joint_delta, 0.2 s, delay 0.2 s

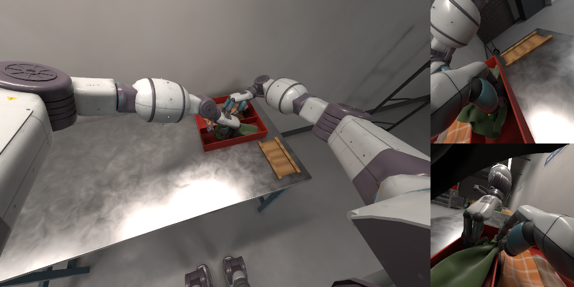R joints 75 38 -67 49 142 -91 -87, 717 -236 84, -35 53 -77, 5 83 55, 0, tips 21 53 151, 33 68 154, 5 68 154. L joints 103 12 -116 87 104 -25 -25, 622 -213 39, -1 -3 -100, -4 100 -3, 0, tips 22 -52 150, 25 -69 154, 9 -56 79. Torso joints 512. Base. Head -14 54. Camera 163 -18 673, 56 -14 -81, -25 -97 0

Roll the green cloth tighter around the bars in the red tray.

R501499500500500500500500t504524489i497481491m501491496 L503496497498497497502500t502477491i505527488m500500500 B500500500 E501500
